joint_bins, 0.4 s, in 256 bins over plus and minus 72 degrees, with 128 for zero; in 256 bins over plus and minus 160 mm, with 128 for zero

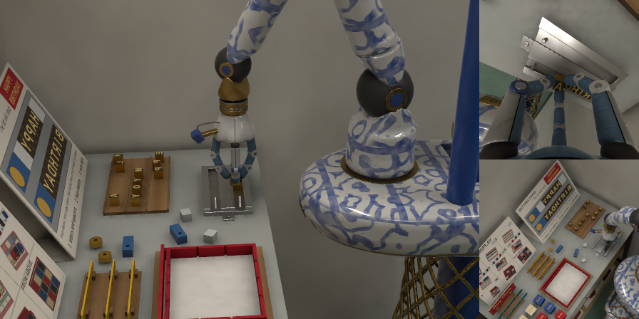R joints -12 16 -26 138 16 28 65, 358 -62 62, 1 0 -100, -2 -100 0, 17, tips 0 -15 146, 16 9 146, -14 9 146. Torso joints 527. Base. Camera 454 1406 851, -6 -89 -46, -100 8 -2

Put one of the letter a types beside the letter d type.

132 129 131 131 132 124 123 4 128 128 128 128 128 128 128 128 128 128 128 128 128
